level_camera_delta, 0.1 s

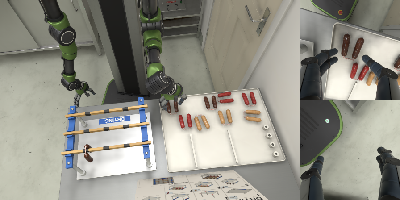R -533 1337 796, -12 99 -12, -69 -17 -70, 126, tips 0 -75 146, 12 74 147, -12 74 147. L 51 981 535, 0 100 0, 97 0 26, 60, tips 0 39 146, 12 -38 146, -12 -38 147. Base. Camera 1820, -5 87 50, 100 6 0

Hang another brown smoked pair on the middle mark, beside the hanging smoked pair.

R500500500t500500500i500500500m500500500 L503522487500500500501t500500500i500500500m500500500 B500500500
